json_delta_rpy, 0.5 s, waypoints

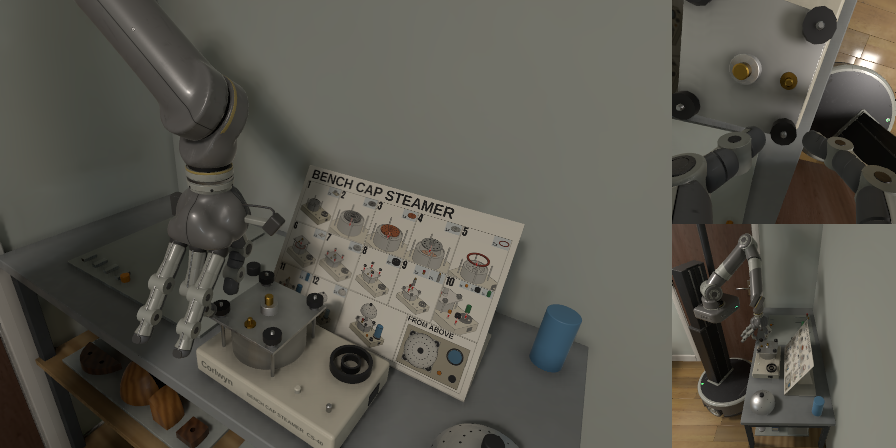R 429 -6 957, 0 0 -100, -79 -61 0, 34, tips 0 -30 176, 30 124 157, 0 28 178, -30 124 158. Base. Camera 282 -511 1342, 51 73 -45, 84 -54 7

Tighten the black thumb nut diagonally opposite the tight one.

{"arm": {"position": {"x": 21.3, "y": -7.8, "z": 17.7}, "rotation": {"roll": -0.1, "pitch": 0.0, "yaw": 27.6}, "thumb": {"thumb_x": 0.0, "thumb_y": -0.1, "thumb_z": 0.3}, "index": {"index_x": 0.0, "index_y": 1.2, "index_z": -0.2}, "middle": {"middle_x": 0.0, "middle_y": -0.5, "middle_z": 0.2}, "ring": {"ring_x": 0.0, "ring_y": 0.8, "ring_z": -0.8}}}
